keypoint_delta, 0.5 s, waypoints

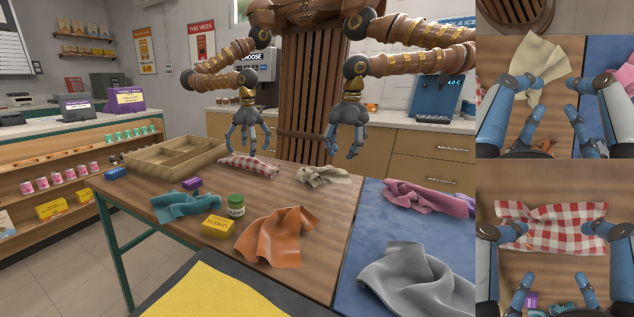R 40 291 902, 0 100 0, 19 0 -98, 129, tips 0 -75 179, 74 0 179, 0 74 179, -74 0 179. L 381 263 751, 0 100 1, 98 0 19, 60, tips 0 40 179, 40 0 179, 0 -39 179, -40 0 179. Base. Camera 391, -1 36 93, 100 2 0

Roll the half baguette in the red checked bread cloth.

R500544501500501495498501504t500500500m500500500r500500500 L500500500495501500504501502t500499500i499500500m500500500r501500500 B500500500
